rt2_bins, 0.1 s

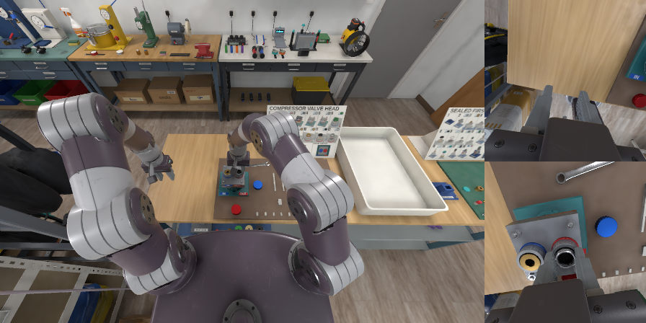R 458 18 150, -1 0 -100, 0 -100 0, 29. L 388 320 215, 2 0 -100, 4 -100 0, 37. Base. Head 0 55. Camera 15 2 861, 57 0 -82, 0 -100 0

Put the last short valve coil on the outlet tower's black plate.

0 128 128 127 128 128 128 186 128 128 128 128 128 128 154 128 128 128 128 128
